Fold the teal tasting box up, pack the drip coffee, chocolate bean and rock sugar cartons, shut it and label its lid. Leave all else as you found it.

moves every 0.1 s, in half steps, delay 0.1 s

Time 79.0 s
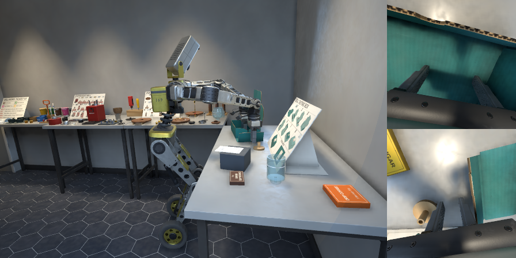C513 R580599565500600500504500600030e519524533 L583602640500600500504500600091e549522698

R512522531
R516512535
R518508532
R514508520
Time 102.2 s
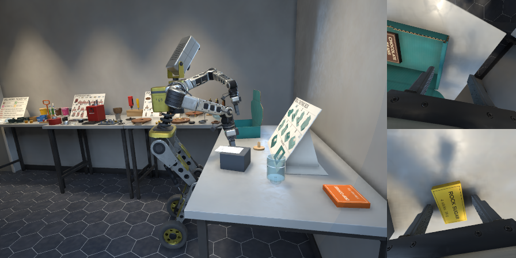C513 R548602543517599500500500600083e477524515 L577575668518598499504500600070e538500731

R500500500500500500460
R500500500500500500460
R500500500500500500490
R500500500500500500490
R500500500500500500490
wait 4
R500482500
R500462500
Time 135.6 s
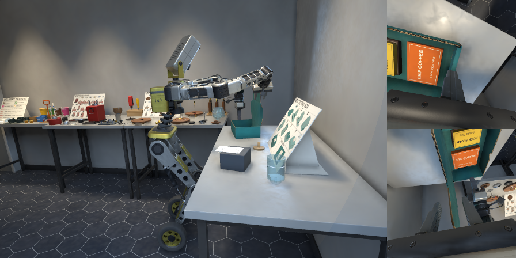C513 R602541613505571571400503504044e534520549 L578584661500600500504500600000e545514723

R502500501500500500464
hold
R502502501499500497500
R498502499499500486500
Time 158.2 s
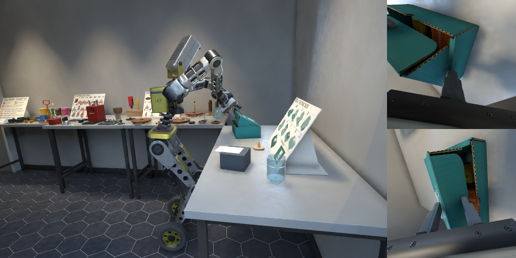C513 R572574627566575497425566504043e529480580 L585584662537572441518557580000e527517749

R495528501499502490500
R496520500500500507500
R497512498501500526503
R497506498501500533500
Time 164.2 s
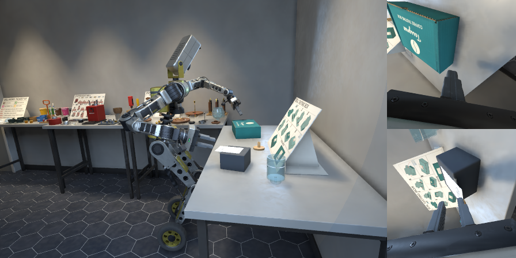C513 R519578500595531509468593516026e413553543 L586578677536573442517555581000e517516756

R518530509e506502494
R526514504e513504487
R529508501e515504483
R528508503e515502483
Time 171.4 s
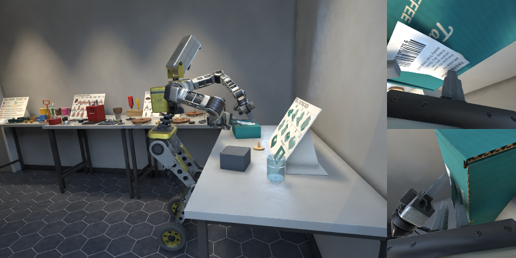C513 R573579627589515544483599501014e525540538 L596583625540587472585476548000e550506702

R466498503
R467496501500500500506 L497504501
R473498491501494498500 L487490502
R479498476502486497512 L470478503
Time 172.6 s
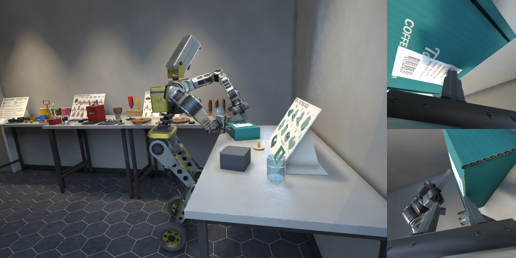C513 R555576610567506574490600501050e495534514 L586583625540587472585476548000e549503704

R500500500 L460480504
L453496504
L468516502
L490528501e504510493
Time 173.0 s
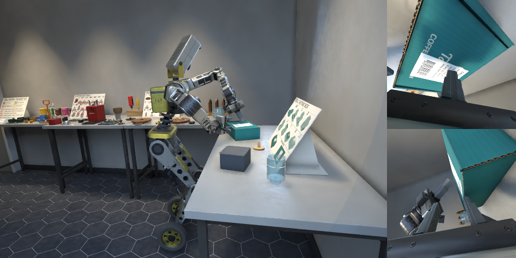C513 R555577610567506574490599501050e493534514 L577581626540587472585476547000e547500706

L500522500
L500504500
L500488504
L496466511
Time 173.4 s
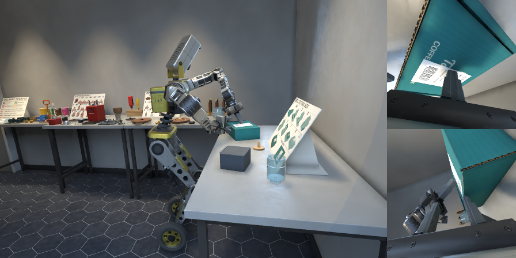C513 R555577610567506574490599501050e493534514 L577583627540587472585476548000e548501705

L494436517
L490420524500502500514e472452539
L486422538e466454549
L483434552500500500529e463464562
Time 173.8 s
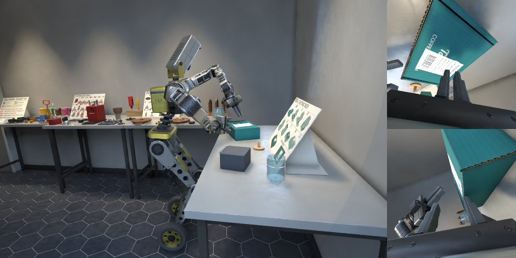C513 R555577610567506574490599501050e493534514 L575569631540587472585476547014e544494711

L478446564
L477456570500500500511
L480468560
L486478543
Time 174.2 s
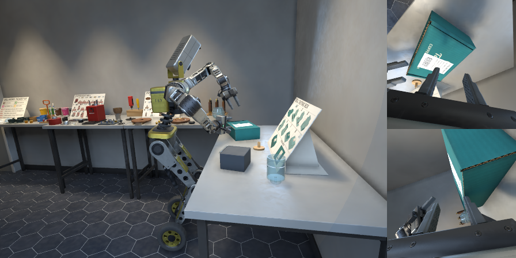C513 R555576610567506574490599501050e493534514 L570558645540587471585476547049e535488726

L493488524
hold
hold
hold
hold
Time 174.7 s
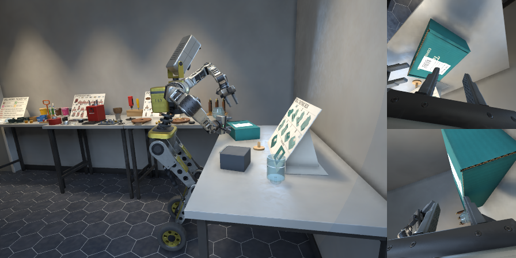C513 R555577610567506574490599501050e493534514 L568555650540587472585476547049e531488733

R492490490 L508510484502496501492
R482478475e449492484 L515522463500494500477
R478472454 L522534441500492500500e539498428
R479466441 L527542428500488500484e546502408
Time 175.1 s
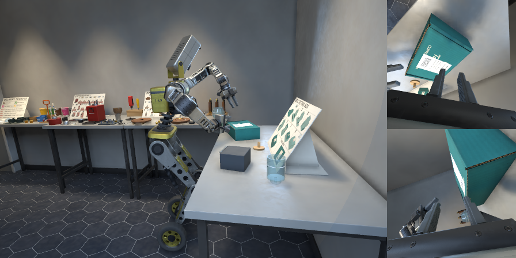C513 R552574606567506574490599501050e488533512 L571559644541587473584476550026e534488728

R482462433 L529546420500486500500e545514401
R485466432 L528548421500486500489e539524404
R489474444 L524552428498490499500e530530411
R493482461 L519556437498492499500
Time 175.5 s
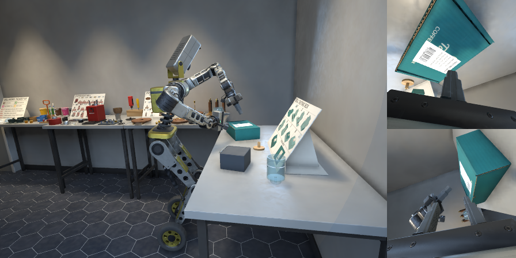C513 R549566591567506574490599501050e468526508 L577569627543588478578476557000e544491707

R496490479500500500500 L512556456
L505548475
L502540492
L501534498
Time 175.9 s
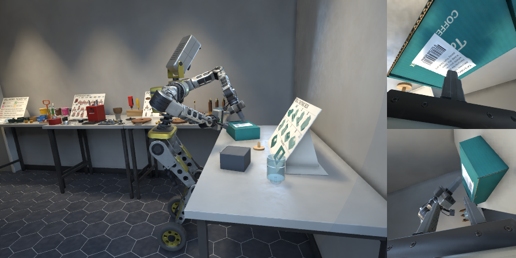C513 R548564588567506574490599501050e461526509 L580580619543587479577477560000e548498695

L500520500
L497504501
L487490499
L473478498
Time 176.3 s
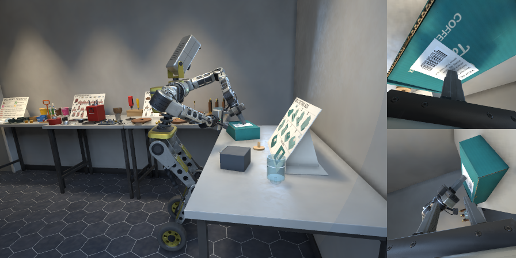C513 R548564588567506574490599501050e461526509 L579583619544587478577476560000e549501694

L459480499e492476498
L453496497
L469516498
L489526498
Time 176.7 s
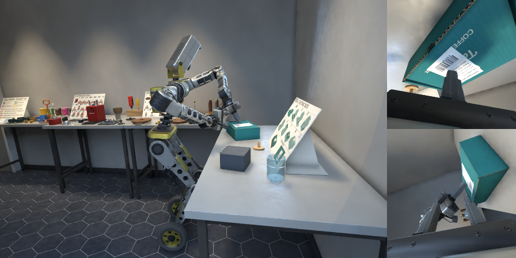C513 R548564588567506574490599501050e461525508 L571581618544587478577476560000e548497693

L497520501
L500504500
L499486502
L496464507
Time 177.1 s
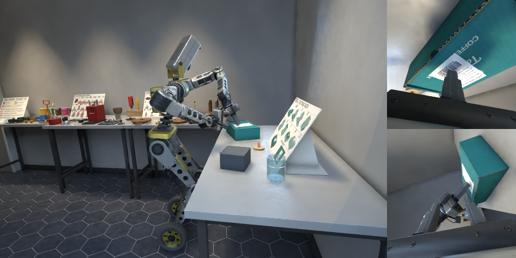C513 R548564588567506574490599501050e461525508 L570583618544587478577476560000e548499692

L492436514e483456525
L486422524500500500514e476446537
L482422538
R500500500 L478432552500498500524
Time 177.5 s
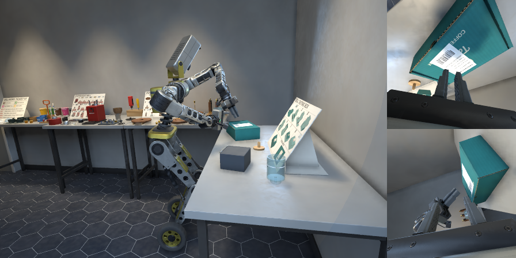C513 R548564588567506574490599501050e461526508 L568569622544587478577476560014e545491698

L476442563
L475450569502500501512
L478462559
L484474542e475486546
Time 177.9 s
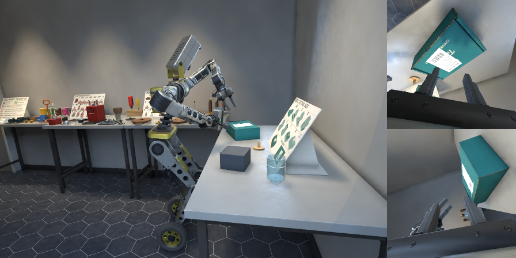C513 R548564588567506574490599501050e461526509 L562557636544587478576476560050e538484713

L492488521e485490521
hold
hold
hold
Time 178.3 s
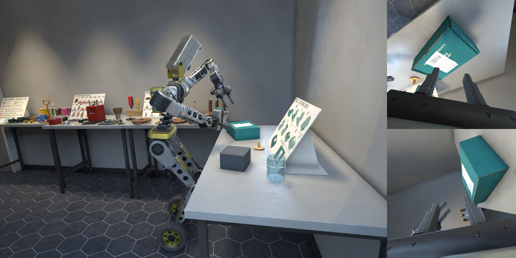C513 R548564588567506574490599501050e461526508 L561554640544587479577476560050e534482719

hold
hold
R500498500
hold
R500498500
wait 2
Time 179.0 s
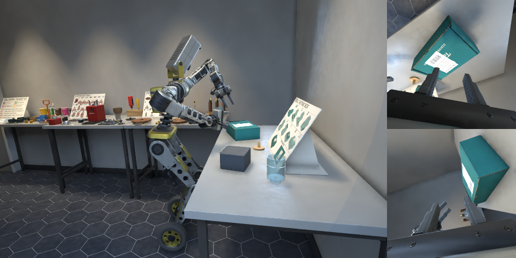C513 R548564588567506574490599501050e461526509 L561554640544587479576476560050e534482719

hold
hold
hold
hold
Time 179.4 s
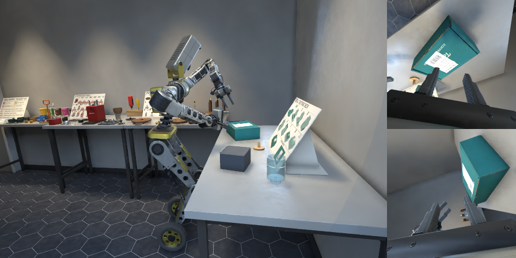C513 R548564588567506574490599501050e461526509 L561554640544587479576476560050e534482719

hold
hold
hold
hold
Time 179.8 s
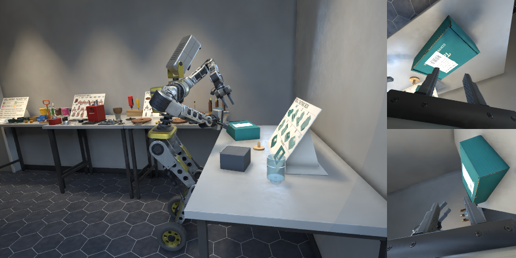C513 R548564588567506574490599501050e461526509 L561554640544587479576476560050e534482719

done
